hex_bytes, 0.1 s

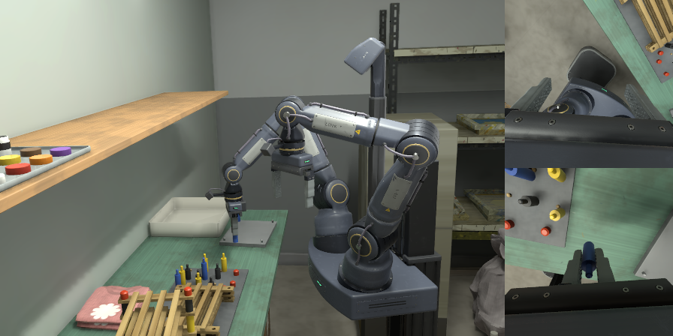R -94 657 1698, 0 100 0, -17 0 99, 18. L 89 383 1212, 0 100 0, -62 0 79, 110. Base. Camera 793, -1 24 97, 100 4 0

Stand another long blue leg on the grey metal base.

7628FC7FD7FA7FD7F6FED800800800800800800000800800800
